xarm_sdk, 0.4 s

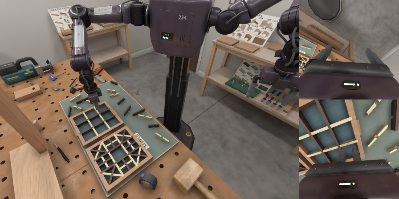R 441 -346 64, 1 0 -100, -69 -73 0, 20. L 329 433 291, 0 0 -100, 0 100 0, 110. Base. Camera 906 192 702, -67 -29 -68, -38 92 -2
right.set_servo_cartesian([441.4, -346.2, 63.6, -179.8, -0.3, -43.2])
right.set_gripper_position(153)
left.set_servo_cartesian([329.2, 432.7, 290.8, -179.9, -0.2, 180.0])
left.set_gripper_position(850)
base.move(0.0, 0.0, 0.0)

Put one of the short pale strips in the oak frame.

right.set_servo_cartesian([354.7, -360.5, 63.5, -180.0, 0.0, -58.7])
left.set_servo_cartesian([329.0, 432.4, 290.9, -179.8, -0.2, 180.0])
base.move(-0.2, -0.1, 0.0)
